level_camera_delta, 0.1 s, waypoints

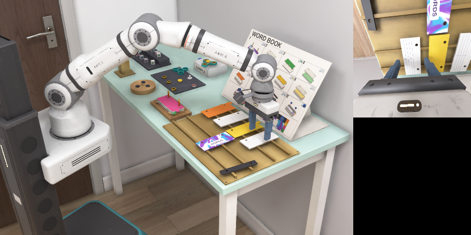R 239 765 1172, 0 100 0, -50 0 87, 65. Base. Camera 810, -2 51 86, 100 4 0

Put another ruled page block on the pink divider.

R500510500500501499497 B500500500
